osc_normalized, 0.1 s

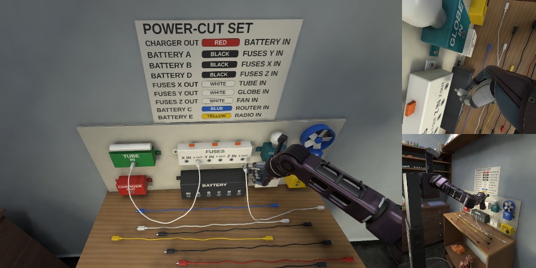R 546 -235 1024, 60 68 -42, -4 -50 -86, 2, tips 14 28 104, 13 48 106, 6 37 55, -8 35 49, -18 34 45. Base. Head -8 38. Camera 137 -15 1517, 78 -11 -61, -14 -99 0

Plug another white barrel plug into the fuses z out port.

[0.029, -0.003, -0.001, -0.001, -0.013, 0.021, 1.00, 0.000, 0.000, 0.000, 0.000, 0.000, 0.000, 0.000, 0.000, 0.000, 0.000, 0.000, 0.000, 0.000, 0.000, 0.000, 0.000, 0.000, 0.000, 0.000, 0.000]
